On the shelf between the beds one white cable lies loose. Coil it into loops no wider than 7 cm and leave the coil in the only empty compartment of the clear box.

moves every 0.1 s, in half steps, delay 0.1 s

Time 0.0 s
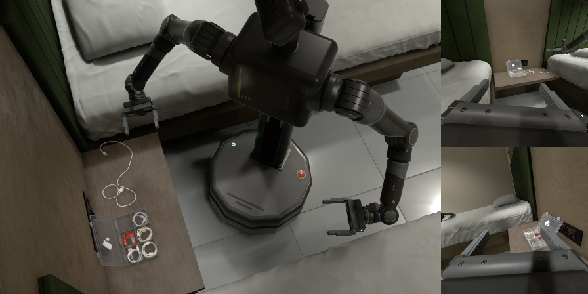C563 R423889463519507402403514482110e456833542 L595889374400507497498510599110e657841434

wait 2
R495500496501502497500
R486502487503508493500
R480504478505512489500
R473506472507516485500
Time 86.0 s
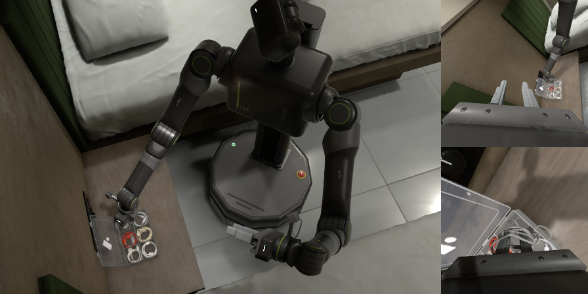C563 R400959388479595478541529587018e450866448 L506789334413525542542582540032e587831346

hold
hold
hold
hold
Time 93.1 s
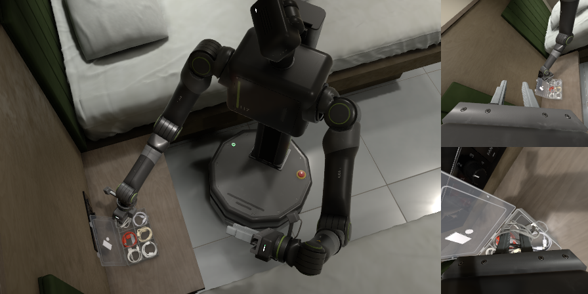C563 R400949388478595478540530587019e451870457 L506789334413525542542582540032e586831346

hold
hold
hold
hold
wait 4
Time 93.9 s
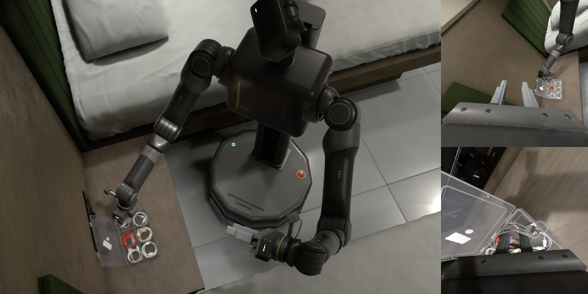C563 R400949388478595478540530587019e451870457 L506789334413525542542582540032e586831346

hold
hold
hold
hold
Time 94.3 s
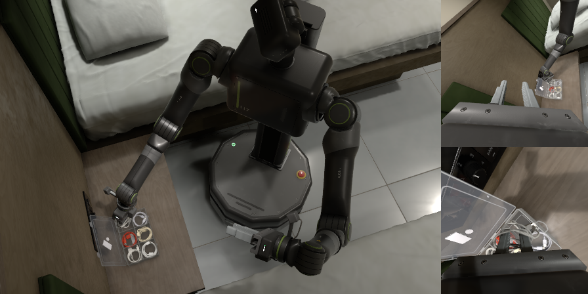C563 R400949388478595478540530587019e451870457 L506789334413525542542582540032e586831346

hold
hold
hold
R501506502502498499500
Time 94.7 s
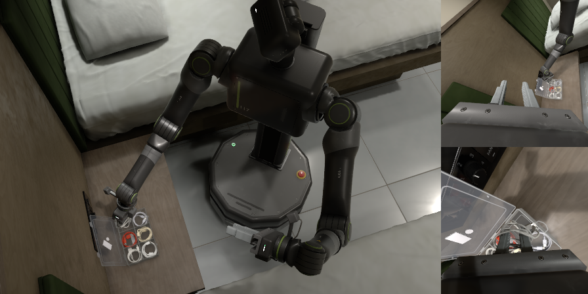C563 R400949388478595478540530587019e451870457 L506789334413525542542582540032e586831346

R501514502
R503520501501500497500
R503522501
R501522502502500499500
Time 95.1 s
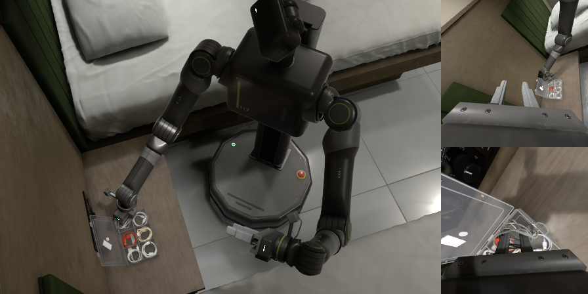C563 R400953388480596478540528587019e451869454 L506789334413525542542582540032e586831346

R501522502503500498500
R501520502
R502516503502500499500
hold
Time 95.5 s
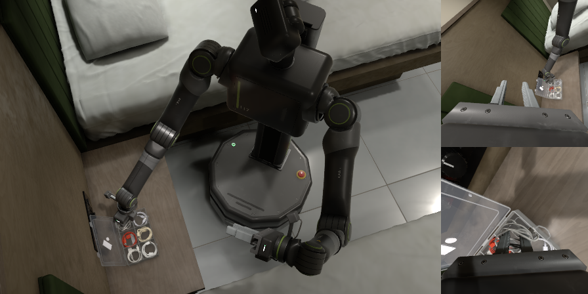C563 R400959388481596480541526587019e449865448 L506789334413525542542582540032e586831346

R504500502
hold
hold
R502498503500500500491
R502498503500500500491
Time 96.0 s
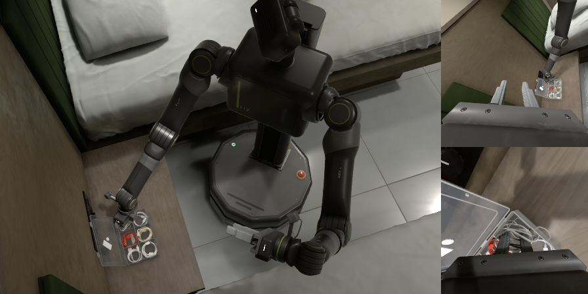C563 R400959388481596480541526588019e449864446 L506789334413525542542582540032e587831346

R502498503500500500491
R504498502500500500493
hold
hold
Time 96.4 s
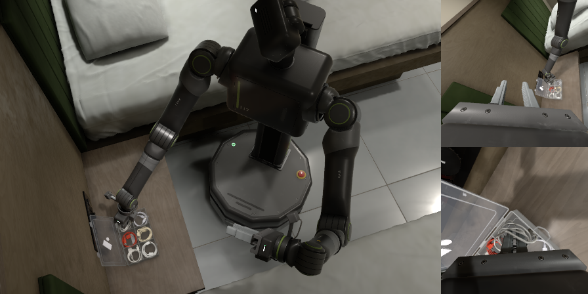C563 R401960388482596481541525588006e449864446 L506789334413525542542582540032e587831346

hold
hold
hold
hold
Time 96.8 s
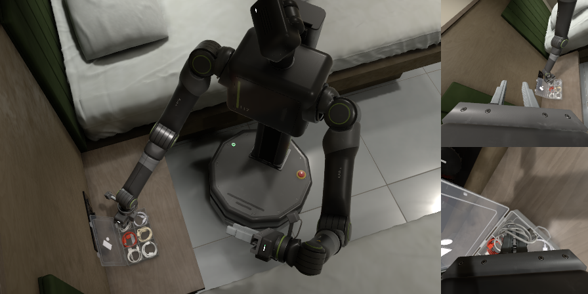C563 R400960388482596480541526588006e449864446 L506789334413525542542582540032e587831346

R502494503
hold
hold
hold
R502490503
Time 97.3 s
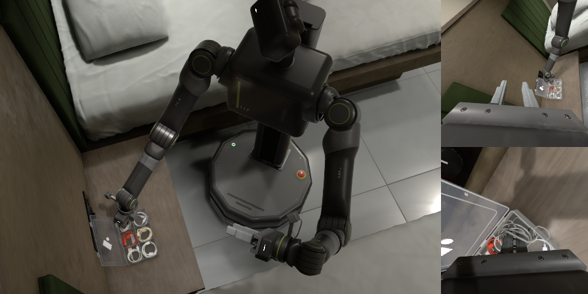C563 R401959388482596480541526588006e449865446 L506789334413525542542582540032e587831346

R502484503498500501500
R503482505
R503480505
R503480505
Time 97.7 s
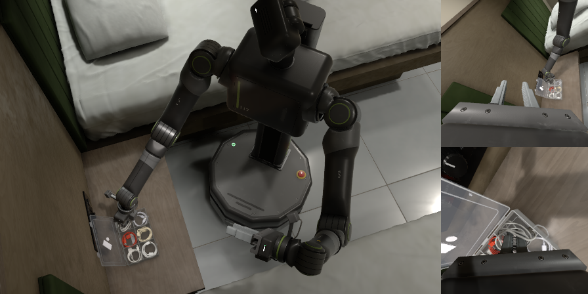C563 R401957389481596480540526588006e450867451 L506789334413525542542582540032e587831346

R505480504
R505478504
R503478505
R503482505500502500500
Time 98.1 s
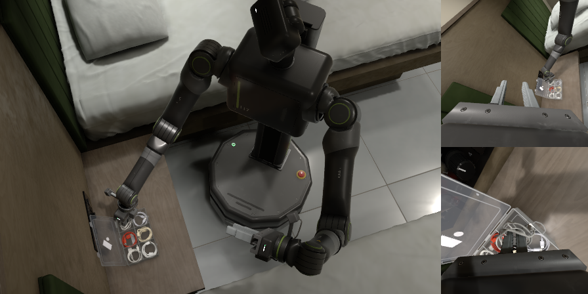C563 R402952389481596480540526588006e451869456 L506789334413525542542582540032e586831346

R502486503
R502490503
hold
R503498501498500501500
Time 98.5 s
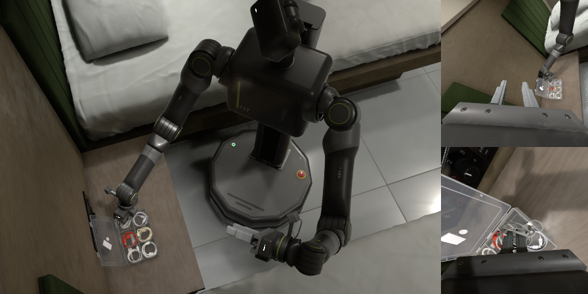C563 R402950390481596480541526587006e451870457 L506789334413525542542582540032e586831346

hold
hold
hold
hold
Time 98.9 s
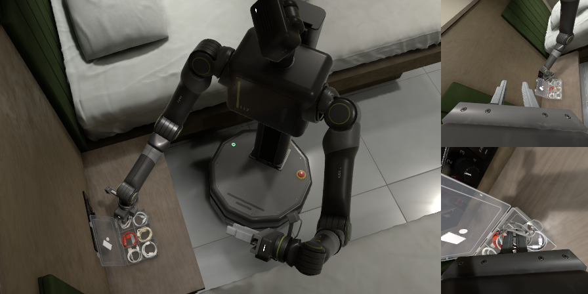C563 R402950390481596480541527587006e452870458 L506789334413525542542582540032e586831346

R500498500
hold
R500498500
hold
hold
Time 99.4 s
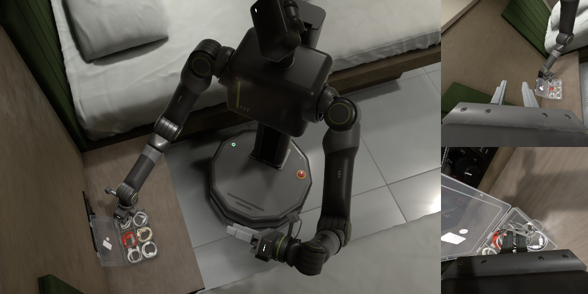C563 R402950390481596480541527587006e451870457 L506789334413525542542582540032e586831346

R501498502
R501498502500500500510
hold
hold
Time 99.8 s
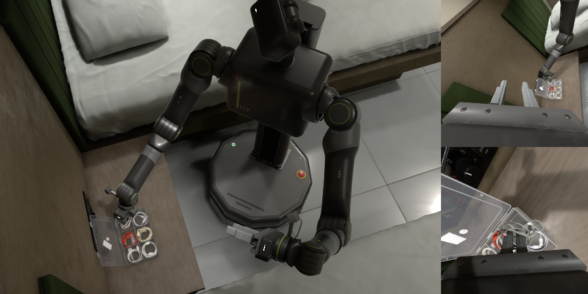C563 R402950390481596480541527587006e451870457 L506789334413525542542582540032e586831346

hold
hold
hold
hold
hold
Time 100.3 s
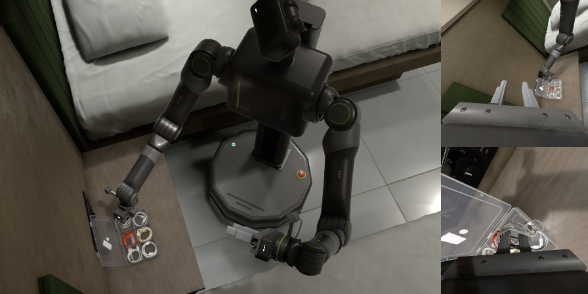C563 R402950390481596480541527587016e451870457 L506789334413525542542582540032e586831346

R501498502500500500492
R501498502500500500492
R501498502500500500492
hold
hold
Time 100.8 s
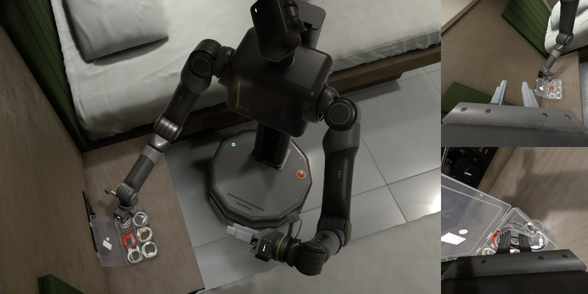C563 R402951390481596480541527587015e451870457 L506789334413525542542582540032e586831346

hold
R501496502500500500495
hold
hold
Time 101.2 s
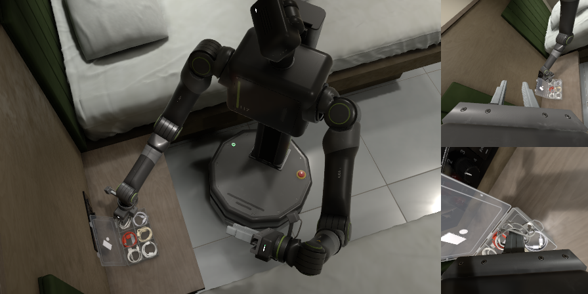C563 R402950390481596480541527587000e451870457 L506789334413525542542582540032e586831346

hold
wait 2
R500496500
R497492502
R495488503
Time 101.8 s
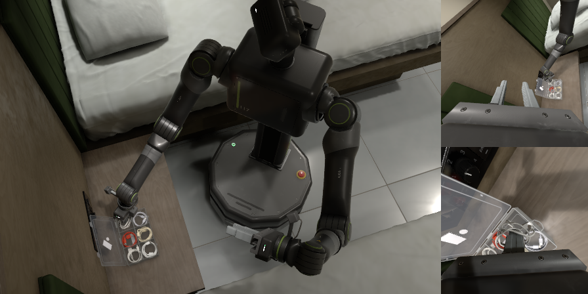C563 R402950390481596480541527587000e451870457 L506789334413525542542582540032e586831346

R498486504
R501486504
R501486504
R501486502
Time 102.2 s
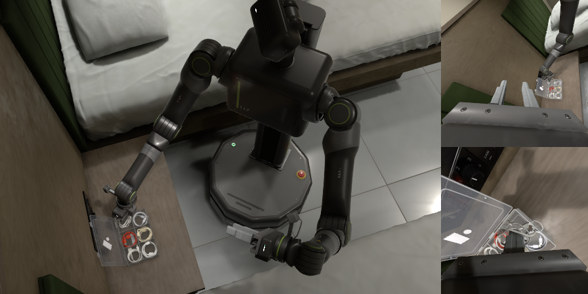C563 R401948391481596480541527587000e451870459 L506789334413525542542582540032e586831346

R503488501
R502494503
hold
hold
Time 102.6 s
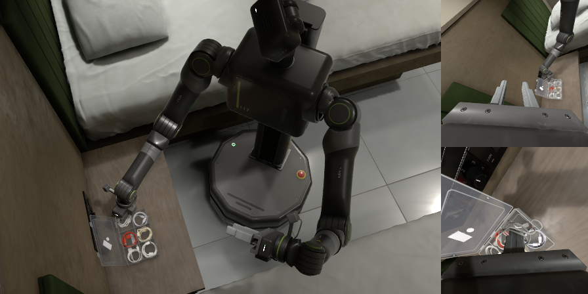C563 R401946391481596480541527587000e451870460 L506789334413525542542582540032e586831346

hold
hold
R498506497
R497516495
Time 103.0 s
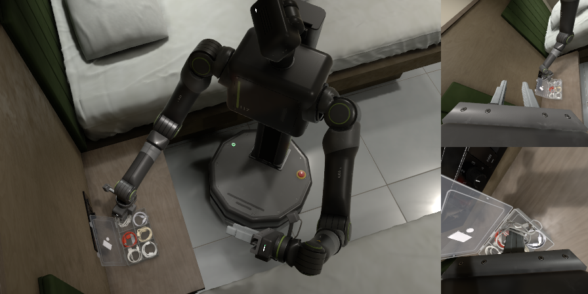C563 R401946391481596480541527587000e451870460 L506789334413525542542582540032e586831346

R498522494
R498524494
R498524497
R498524501
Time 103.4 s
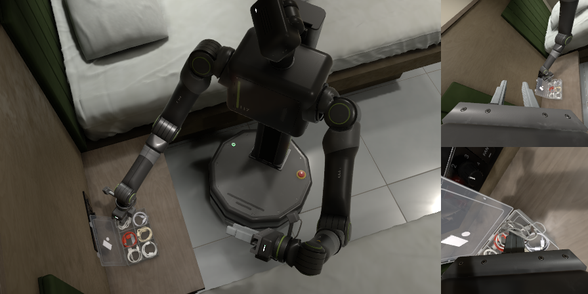C563 R400951389481596480541526587000e450869455 L506789334413525542542582540032e586831346

R497522507
R497518509
R497518509
R497518507
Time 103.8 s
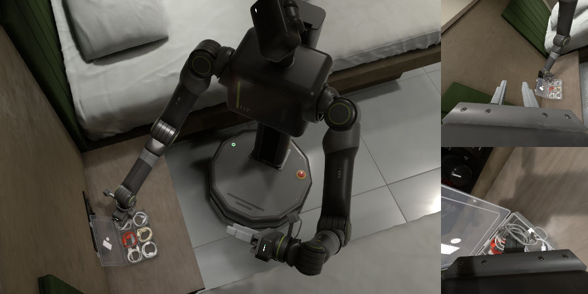C563 R399956390481596480541527587000e449867451 L506789334413525542542582540032e586831346

R499514503
R502512503
hold
R502500503
